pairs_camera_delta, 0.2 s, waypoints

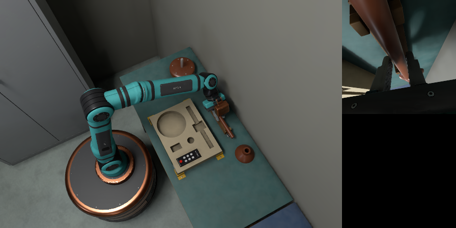R 262 16 1453, 37 81 46, 89 -45 8, 24. Camera 2209, -5 -43 -90

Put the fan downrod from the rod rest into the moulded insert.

position x=+0 y=+0 z=-1 rotation rx=+0.0 ry=+0.0 rz=-0.1 grip=-24
